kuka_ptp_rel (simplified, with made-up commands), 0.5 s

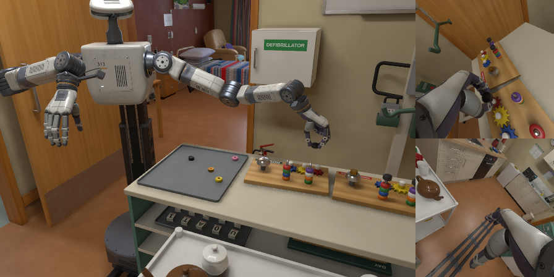R joints 88 13 -76 86 -128 90 -112, 625 20 297, 0 0 -100, 100 0 0, 96, tips 15 -12 123, 21 106 124, 4 106 125, -13 107 122, -28 104 102. L joints 17 64 21 56 26 -74 35, 399 846 166, 0 0 -100, -25 -97 0, 20, tips 16 -28 124, 24 -63 126, 6 -64 125, -10 -43 56, -22 -42 51. Torso joints 765. Base. Camera 1474 485 640, -92 -5 -39, -4 100 -2

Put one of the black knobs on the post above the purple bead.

L: PTP_REL {A1 9.67, A2 -7.45, A3 1.44, A4 1.78, A5 -11.76, A6 -4.29, A7 -2.69}
L: GRIP(5.3)
